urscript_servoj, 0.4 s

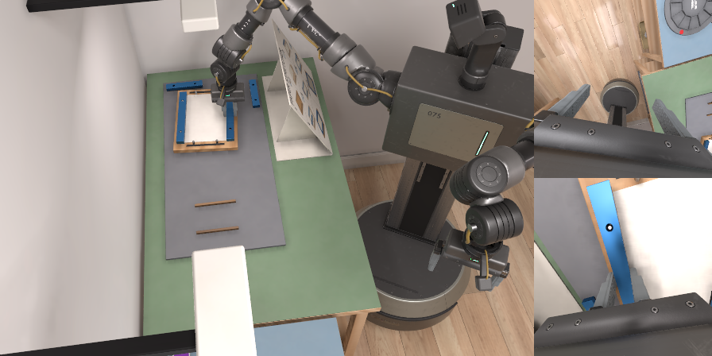R joints 32 125 -92 103 -31 18 52, 64 -725 827, 0 0 -100, 44 -90 0, 25. L joints 138 -9 -139 56 -77 69 141, 581 88 1161, 0 0 -100, 0 -100 0, 110. Torso joints 642. Base. Camera 1184 -72 2166, -54 -25 -80, -39 92 -2
servoj([0.5571, 2.1797, -1.6129, 1.8050, -0.5485, 0.3113, 0.9075]) # right
rq_move(197) # right
servoj([2.4068, -0.1586, -2.4291, 0.9820, -1.3488, 1.2045, 2.4560]) # left
rq_move(0) # left
set_torso([0.642])
set_base([0.000, 0.000, 0.0000])

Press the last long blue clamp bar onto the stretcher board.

servoj([0.5685, 2.1593, -1.6368, 1.7923, -0.5336, 0.3024, 0.9057]) # right
rq_move(254) # right
servoj([2.4072, -0.1685, -2.4381, 0.9745, -1.3465, 1.2146, 2.4555]) # left
